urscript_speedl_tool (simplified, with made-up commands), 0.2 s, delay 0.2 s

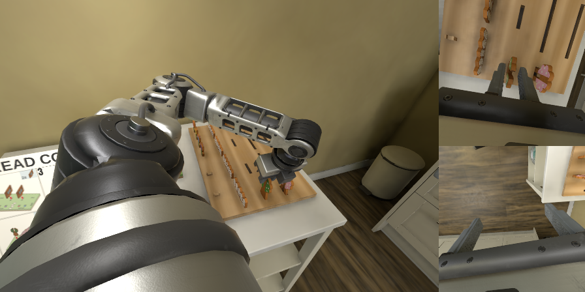R 305 172 113, 0 100 0, -44 0 90, 110. L 137 421 378, -11 93 36, 96 0 28, 24. Base. Head 64 39. Camera 520, 0 63 78, 100 0 0

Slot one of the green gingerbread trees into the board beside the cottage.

right: speedl(in_tool([0.000, 0.000, 0.000, 0.00, 0.00, 0.00]), a=5)
right: rq_move(0)
left: speedl(in_tool([-0.008, 0.000, 0.016, 0.00, 0.00, 0.00]), a=5)
left: rq_move(200)
set_base([0.000, 0.000, 0.00])
set_head([0.00, 0.00])
